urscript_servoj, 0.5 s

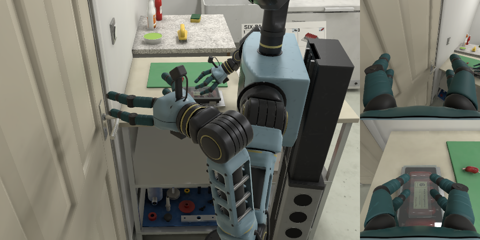R joints -48 1 57 135 80 -65 38, 283 -427 74, 78 15 -60, 18 -98 0, 38, tips 19 -27 131, 19 27 131, -19 29 131, -19 -29 131. L joints 6 45 69 133 -66 87 -99, 326 339 473, 78 -62 -7, -63 -78 -5, 112, tips 19 66 131, 19 -66 131, -19 -66 131, -19 66 131. Torso joints 736. Base. Camera 155 909 817, 13 -81 -57, -99 -16 -1
servoj([-0.8357, 0.0174, 0.9966, 2.3509, 1.3945, -1.1402, 0.6601]) # right
rq_move(169) # right
set_thumb([0.019, -0.027, 0.131]) # right
set_index([0.019, 0.027, 0.131]) # right
set_middle([-0.019, 0.029, 0.131]) # right
set_ring([-0.019, -0.029, 0.131]) # right
servoj([0.0981, 0.7781, 1.2064, 2.3297, -1.1553, 1.5132, -1.7230]) # left
rq_move(0) # left
set_thumb([0.019, 0.066, 0.131]) # left
set_index([0.019, -0.066, 0.131]) # left
set_middle([-0.019, -0.066, 0.131]) # left
set_ring([-0.019, 0.066, 0.131]) # left
set_torso([0.736])
set_base([0.000, 0.000, 0.0000])

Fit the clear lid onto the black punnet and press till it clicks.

servoj([-0.8273, 0.0152, 0.9735, 2.3295, 1.3790, -1.1282, 0.6437]) # right
rq_move(168) # right
set_middle([-0.019, 0.005, 0.124]) # right
set_ring([-0.019, -0.005, 0.124]) # right
servoj([0.0981, 0.7797, 1.2037, 2.3304, -1.1568, 1.5106, -1.7219]) # left
set_base([0.000, 0.000, -0.0003])
